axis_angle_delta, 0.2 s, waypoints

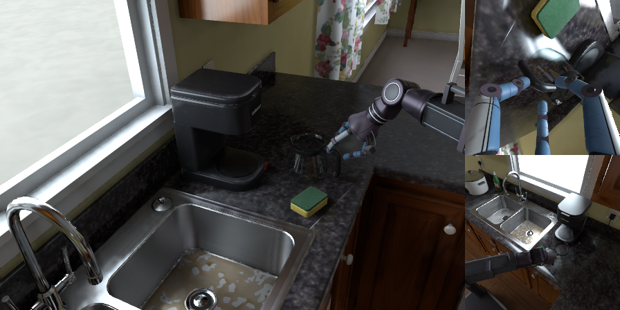R 439 629 1047, 4 58 -81, 5 81 59, 48, tips 0 -32 147, 28 16 147, -27 16 147. Camera -589 401 1705, 73 41 -55, 46 -89 -6

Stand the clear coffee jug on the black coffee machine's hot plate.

position: 0.0 0.0 -3.0; rotation: 0.97 -0.16 -0.16 0.2; gripper: 4.8; thumb: 0.0 0.0 0.0; index: 0.0 0.0 0.0; middle: 0.0 0.0 0.0
